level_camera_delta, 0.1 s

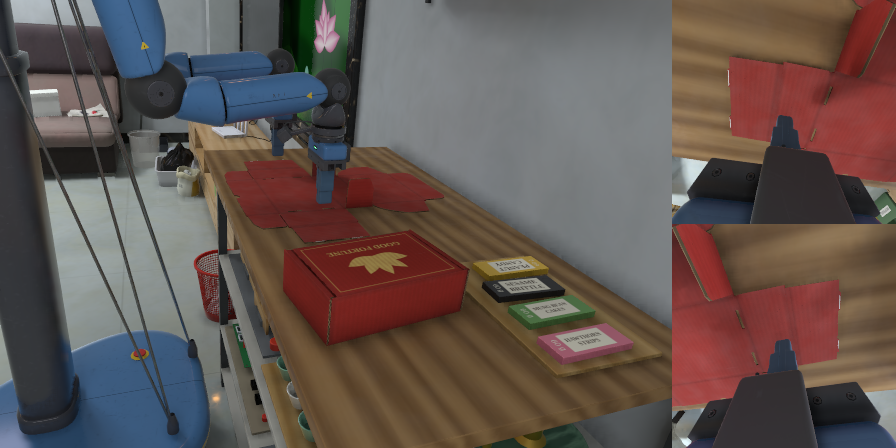R 2 373 1007, 1 100 0, 37 0 -93, 0. L -129 374 1337, 1 100 0, 37 0 -93, 0. Base. Camera 431, 3 39 92, 100 -7 0

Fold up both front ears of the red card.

R461515468499500501501 L450515496500500501500 B500500500
